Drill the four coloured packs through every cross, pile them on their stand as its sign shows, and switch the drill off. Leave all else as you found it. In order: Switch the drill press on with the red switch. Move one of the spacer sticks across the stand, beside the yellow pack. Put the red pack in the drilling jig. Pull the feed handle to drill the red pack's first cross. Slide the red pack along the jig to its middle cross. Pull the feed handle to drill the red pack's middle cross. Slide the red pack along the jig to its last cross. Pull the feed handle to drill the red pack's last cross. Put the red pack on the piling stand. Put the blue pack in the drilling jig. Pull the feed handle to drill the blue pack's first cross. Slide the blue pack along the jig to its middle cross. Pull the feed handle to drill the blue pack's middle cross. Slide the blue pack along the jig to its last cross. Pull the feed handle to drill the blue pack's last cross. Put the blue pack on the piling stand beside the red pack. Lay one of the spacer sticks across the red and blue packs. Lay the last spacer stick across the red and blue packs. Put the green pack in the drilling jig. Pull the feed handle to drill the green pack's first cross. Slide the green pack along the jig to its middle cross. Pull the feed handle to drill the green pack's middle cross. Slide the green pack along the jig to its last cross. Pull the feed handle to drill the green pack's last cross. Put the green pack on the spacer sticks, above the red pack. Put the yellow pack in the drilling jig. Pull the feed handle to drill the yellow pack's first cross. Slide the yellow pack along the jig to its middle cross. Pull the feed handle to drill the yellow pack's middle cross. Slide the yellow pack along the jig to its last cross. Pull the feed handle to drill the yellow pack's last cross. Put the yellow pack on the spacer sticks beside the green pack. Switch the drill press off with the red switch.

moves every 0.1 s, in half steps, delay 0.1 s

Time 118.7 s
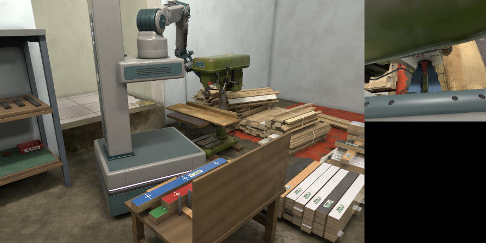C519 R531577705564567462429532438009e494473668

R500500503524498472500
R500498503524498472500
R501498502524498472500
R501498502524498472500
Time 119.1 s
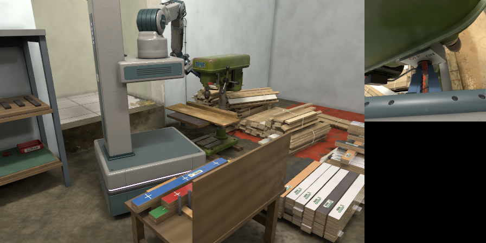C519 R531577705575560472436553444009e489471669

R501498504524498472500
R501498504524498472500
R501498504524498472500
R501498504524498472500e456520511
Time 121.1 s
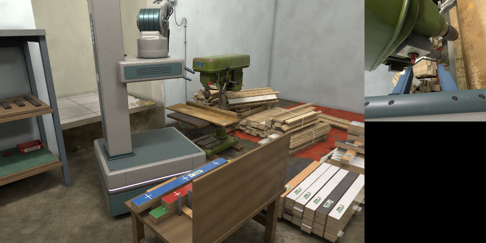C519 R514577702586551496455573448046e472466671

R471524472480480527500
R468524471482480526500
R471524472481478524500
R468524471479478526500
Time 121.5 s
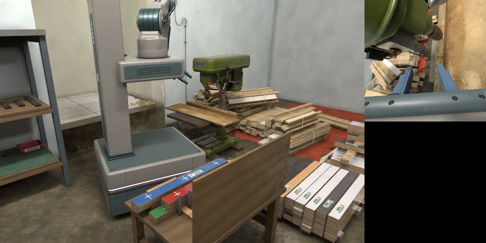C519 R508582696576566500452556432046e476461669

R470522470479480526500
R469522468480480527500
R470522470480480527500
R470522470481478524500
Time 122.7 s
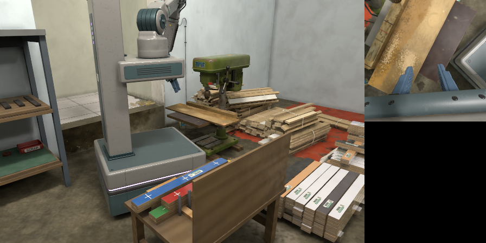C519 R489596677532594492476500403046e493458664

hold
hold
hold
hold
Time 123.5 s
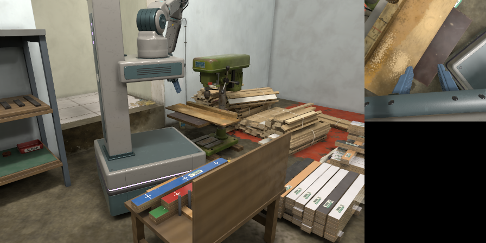C519 R494595671533594490485495401046e495456662

R582482426484464499500
R583484425483464500500
R580486420484466502500
R578488414485470504500
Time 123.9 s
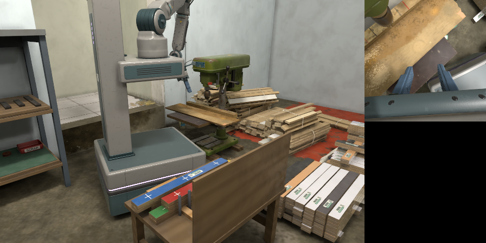C519 R513591654536593488514482403046e505450655

R575492411489476506500
R570496407490482507500
R565500403491488512500e575496436
R558504401492492513500e575496431
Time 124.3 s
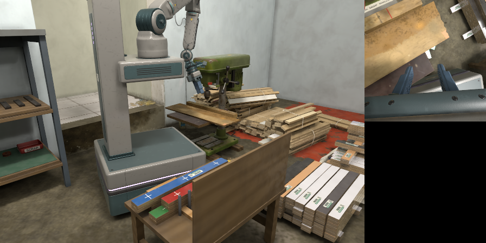C519 R527590638534593487530477407046e515448647

R555508396494498515500e575500423
R548510394493502518500e568502424
R547510392494506519500
R545510393496506518500
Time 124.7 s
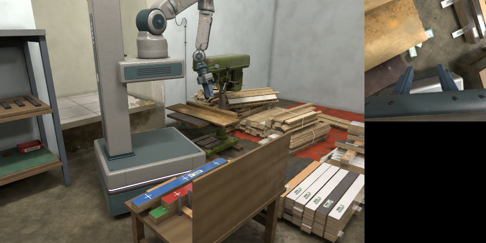C519 R539592614522596483535476409046e533448628

R542512393496506518500
R538512391496506518500
R533512390498504517500
R527512387498502514500
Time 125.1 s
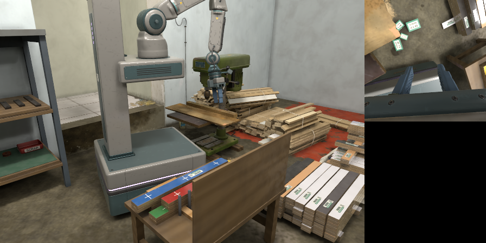C519 R546594595511597480534478409046e541449616

R519510386498500514500
R513510385498500511500
R506510385500498510500
R501510384502496509500
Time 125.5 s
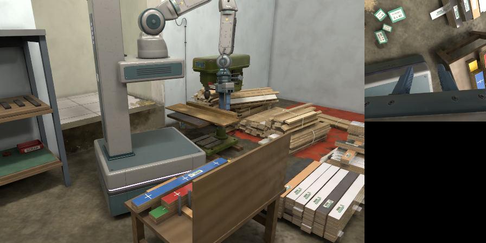C519 R551596568500598479536481409046e549453593

R493508385502496506500
R486508385502494503500
R479508388504492502500
R474508389506492501500
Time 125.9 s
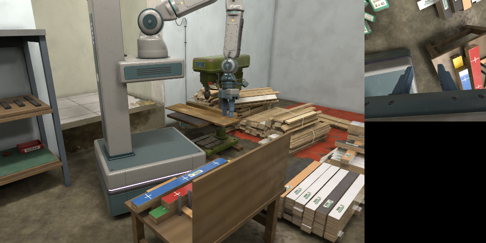C519 R550598548497598481539484410046e551454574

R471508389506492501500
R469508388506490501500
R468508391507490500500
R468508391506490498500
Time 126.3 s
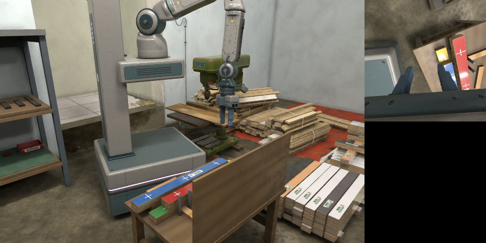C519 R543600522497599485546488412046e542455541

R467508390506490498500
R468508391506490501500
R469506388506490501500
R468508391506490501500
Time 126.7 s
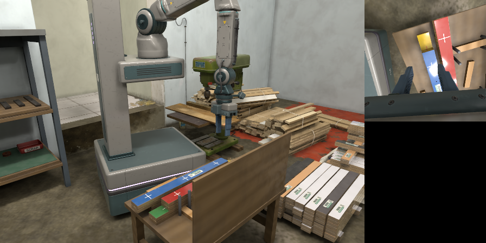C519 R537602499498599490553492415046e528458519

R467508390506490498500
R467508390506490498500e417524423
R469506388506490498500e419528433
R470508390506492501500e421538439
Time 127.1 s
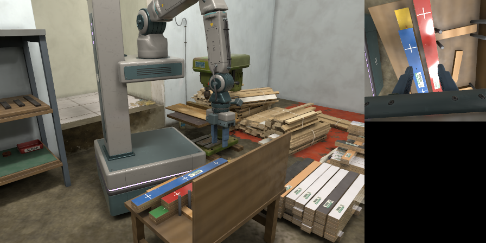C519 R531603479499600494558495419046e515461506

R467508390506492501500e419544443
R468508394504490499500e428550451
R472506403504490499500
R477506420504492499500
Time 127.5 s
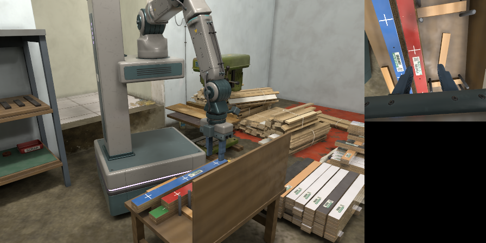C519 R524604456500600498563499423046e499470494

R485504451
hold
hold
hold
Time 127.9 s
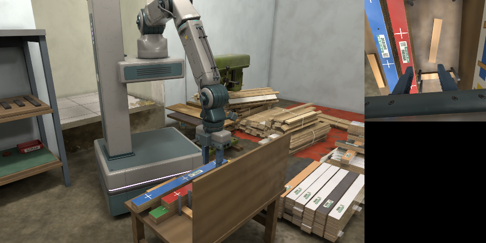C519 R521605445500600500566500425046e492477490

hold
hold
hold
hold
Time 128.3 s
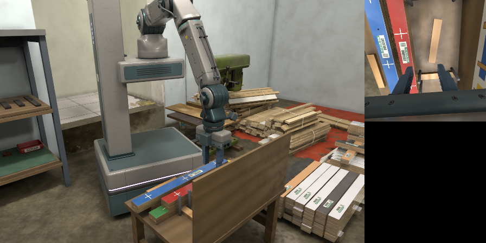C519 R521605445500600500566500425046e493477490

hold
hold
hold
hold
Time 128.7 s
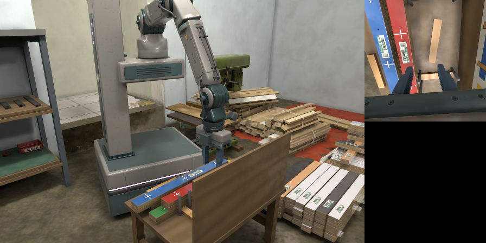C519 R521605445500600500566500425046e493477490

hold
hold
hold
hold
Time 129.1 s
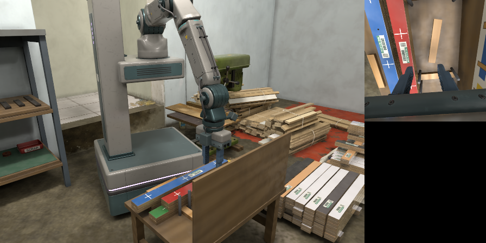C519 R521605445500600500566500425046e493477490

hold
hold
hold
hold
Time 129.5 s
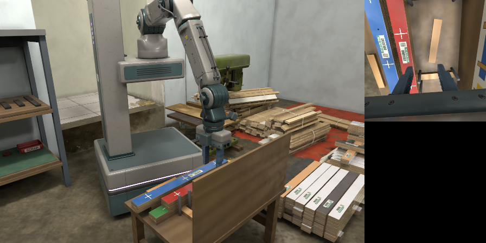C519 R521605445500600500566500425046e493477490

hold
hold
hold
hold
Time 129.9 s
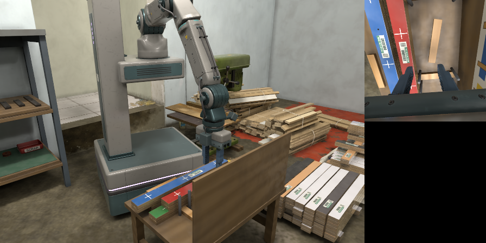C519 R521605445500600500566500425046e493477490

hold
hold
hold
hold
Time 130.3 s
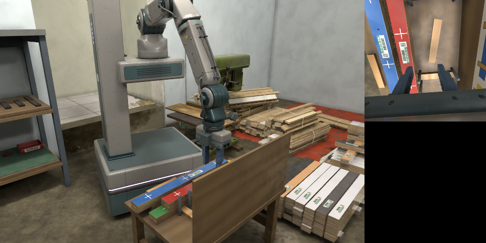C519 R521605445500600500566500425046e493477490

hold
hold
hold
hold
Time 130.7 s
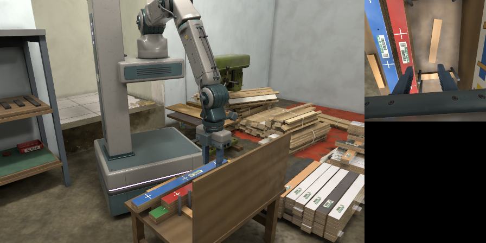C519 R521605445500600500566500425046e493477490

hold
hold
hold
hold
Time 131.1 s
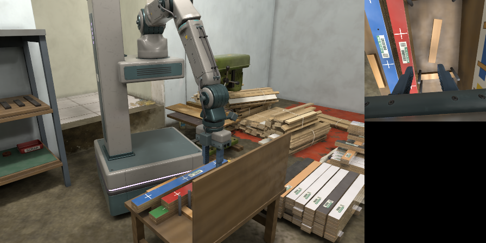C519 R521605445500600500566500425046e493477490

hold
hold
R515536496500508500497
R532572493500518500500
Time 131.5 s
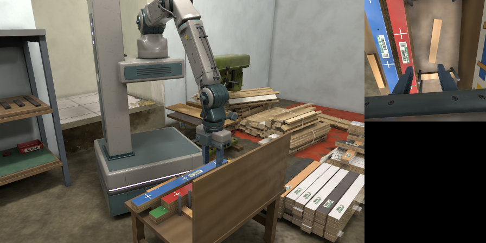C519 R521605445500600500566500425046e493477490

R541598494500524500500
R542598493500524500500
R532596496500518500500
R522588496500512500500
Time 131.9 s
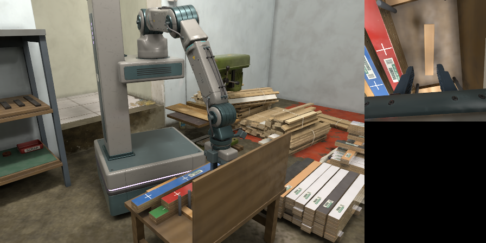C519 R528622444500600501554500416043e499496491

R510574497497506500500
R504562499
R500536500
hold
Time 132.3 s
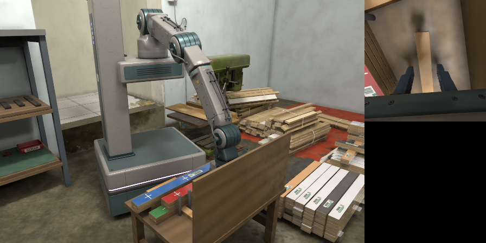C519 R531638443500600500549500413043e500517496

hold
hold
hold
hold
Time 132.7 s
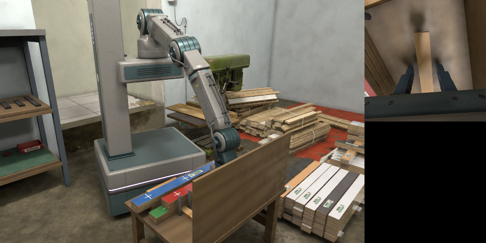C519 R531640443500600500549500413043e500518496

hold
hold
hold
hold
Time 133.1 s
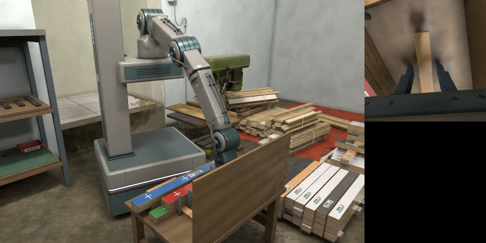C519 R531640443500600500549500413043e500518496

hold
hold
R500500500500500500460
R500500500500500500460
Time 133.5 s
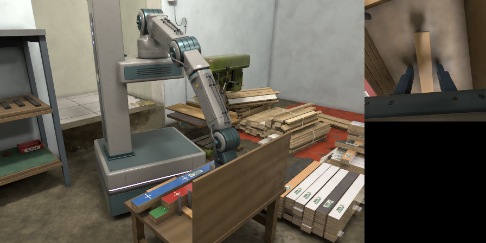C519 R531640443500600500549500413043e500518496

R500500500500500500463
hold
R500488500
R500454500
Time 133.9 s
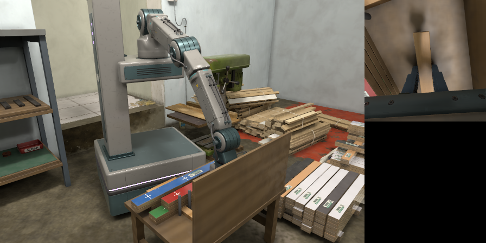C519 R531640443500600500549500413024e500518496

R498420504
R491408522500498500500
R482420546503494500500
R470448573503492500500
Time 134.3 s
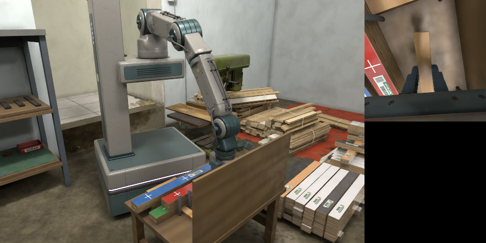C519 R530625446500600499550499414024e501494492

R461476594501490502500
R458494604500490500500
R459496606500490500500
R458498607503488500500
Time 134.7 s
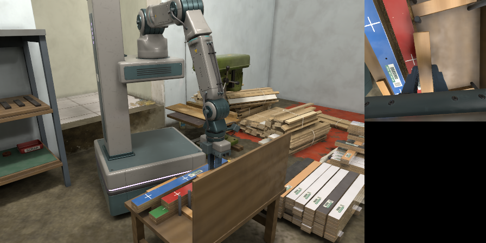C519 R524620462500600499555499417024e502482493

R458498607503488500500
R457500605501490502500
R460508600500490500500
R465532586500490500500
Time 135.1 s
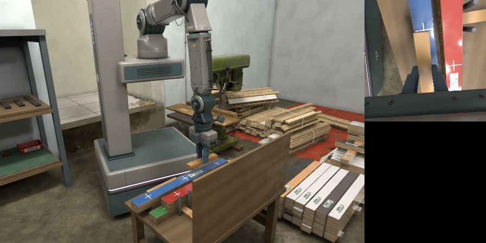C519 R515619484500600500562500421024e506474496

R474556565500492500500
R486578538
R494584515
R497568502
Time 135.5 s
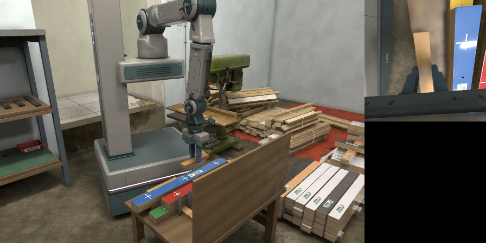C519 R510630498500600500566500425024e513484499

R500544500500500500500
R502520499
hold
hold
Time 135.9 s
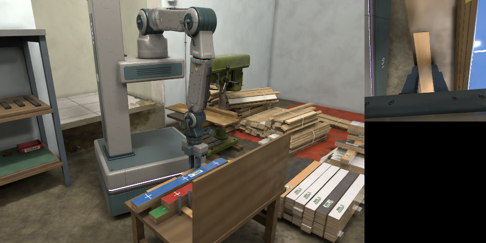C519 R509640498500600500566500425024e513494499

hold
hold
R500500500500500500510
R500500500500500500509
